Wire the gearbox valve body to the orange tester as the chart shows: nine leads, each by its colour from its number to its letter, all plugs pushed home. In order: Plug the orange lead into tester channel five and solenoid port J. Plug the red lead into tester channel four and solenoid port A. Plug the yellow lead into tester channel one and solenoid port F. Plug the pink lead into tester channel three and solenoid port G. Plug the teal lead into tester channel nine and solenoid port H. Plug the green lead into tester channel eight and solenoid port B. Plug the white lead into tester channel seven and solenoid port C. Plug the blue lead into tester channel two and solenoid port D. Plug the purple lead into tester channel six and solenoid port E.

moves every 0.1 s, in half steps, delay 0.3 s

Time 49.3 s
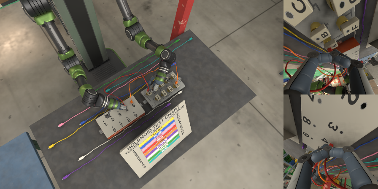C567 R479773337545588513415538536000t500487646i512479598m488507642e396758405 L521771367454583468506467406000t500512646i512522598m488492642e495753467

R500508502 Lt500504500m500492502
Lt500500502m500496504
Lt500498502m500501503
Lt500497501m500501503
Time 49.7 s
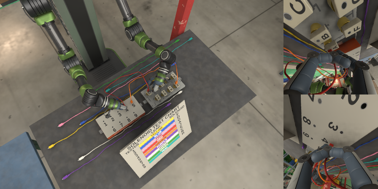C567 R479773337545589513415538536000t500487646i512479598m488507642e396759405 L521773367454583469506468406001t500521643i512522598m488485641e494754467

hold
hold
hold
hold
Rt500488499m500509500
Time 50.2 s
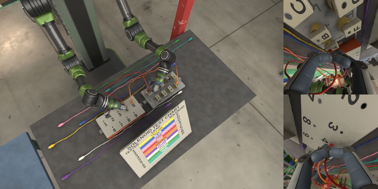C567 R479773337545589513415538536000t500487646i512479598m488507642e396759405 L521773367454583469506468406001t500519645i512522598m488482646e494754467

Rt500491498m500507499
Rt500492497m500507499
Rt500494500m500511502
Rt500500501m500506504
Rt500502502m500502503
Rt500504501m500499503 L498498502
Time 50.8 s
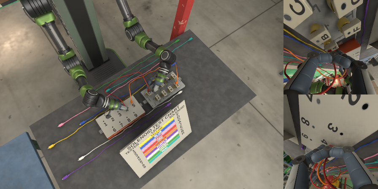C567 R479775337544589513415537536001t500478644i512479598m488514641e396759406 L521773366454583469506468405001t500519645i512522598m488482646e494754467

Rm500497502
Rm500498502
Rm500500502
Rm500502503
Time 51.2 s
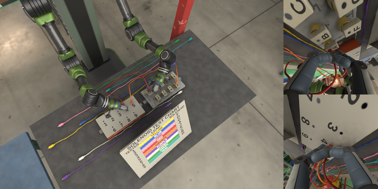C567 R479774337544589513415538536001t500480645i512479598m488517645e395759406 L521773367454583469506468406001t500519645i512522598m488482646e494754467

Rm500505502
Rm500508502
Rm500510501
R500496500498500502500m500510500 L502496502500502498500
R498486496496502504500m500510499 L510488502502502496500
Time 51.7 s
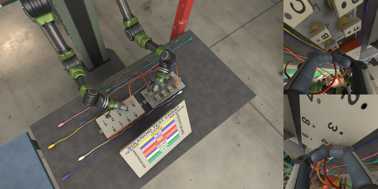C567 R479774337544589513415538536000t500481645i512479598m488516647e395759406 L521773367454583469506468406001t500519645i512522598m488482646e494754467

R492464488494504508500m500510500 L520476504504502490500
R486438480490506514500m500504500 L534458506508504482500
R470414474484506520500m500496500 L540444508510506472500
R452398472478508528500m500493500 L536430508514508464500
R430400472476508534500m500493500 L522426512516512458500
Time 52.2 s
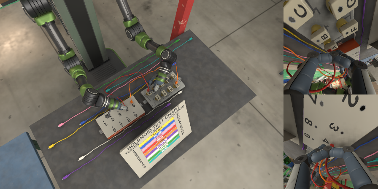C567 R478771335542590510414536536004t500481645i512479598m488526646e396758405 L523771367456585470504469405001t500519645i512522598m488482646e495753466

R412412468476510538500 L502428518518514454500
R398432464476510540500 L488434524518516454500
R390448458474510540500 L480442532518516454500
R384464454474510542500 L482452536518516456500
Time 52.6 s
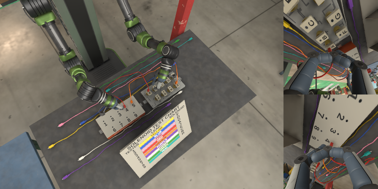C567 R471757331529596498411527536001t500481645i512479598m488519646e399755400 L529761368472593479494476403001t500519645i512522598m488482646e498749461

R378476448474510542500 L486460542518516456500
R374488444476510542500 L494470546518516456500
R374498442476510542500 L496482550518518456500
R372506440476510542500 L498496552520518456500
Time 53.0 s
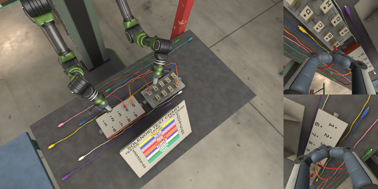C567 R453749323507598484409513538001t500481645i512479598m488518646e400752397 L527752373495599489481488402001t500519645i512522598m488482646e495747457

R374514440476510542500 L498508552520518456500
R374522438476510542500 L500518552520516454500
R376528440476510542500 L500530550520516456500
R378536440476510542500 L500540548520516456500
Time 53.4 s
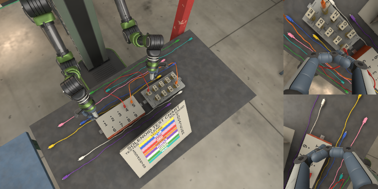C567 R433749313484594471410498543001t500481645i512479598m488518646e397752395 L527750381518598498471504404001t500519645i512522598m488482646e490749457

R380544440478508542500 L500548544520516456500
R382554442478508542500 L498556542520516456500
R386562444478508542500 L498562538520518456500
R392574446476508542500 L498568532520518456500
